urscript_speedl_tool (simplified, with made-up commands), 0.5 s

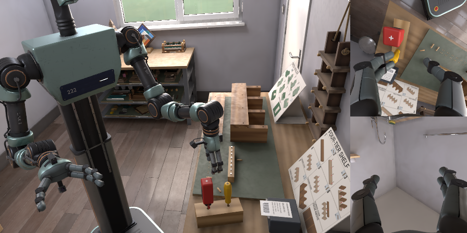R -302 474 485, 65 -1 -76, 76 11 65, 126, tips 0 -73 145, 12 71 147, -12 71 147. L 76 719 830, 1 100 0, -23 1 97, 61, tips 0 40 146, 12 -38 146, -12 -38 146. Base. Camera 1784, -5 51 86, 100 10 0

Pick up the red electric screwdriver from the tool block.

right: speedl(in_tool([0.001, -0.002, 0.000, 0.00, 0.00, 0.00]), a=5)
right: rq_move(0)
right: set_thumb([0.000, 0.000, 0.000])
right: set_index([0.000, 0.000, 0.000])
right: set_middle([0.000, 0.000, 0.000])
left: speedl(in_tool([0.067, -0.071, 0.033, -0.03, 0.01, 0.26]), a=5)
left: rq_move(130)
left: set_thumb([0.000, 0.000, 0.000])
left: set_index([0.000, 0.000, 0.000])
left: set_middle([0.000, 0.000, 0.000])
set_base([0.000, 0.000, 0.000])
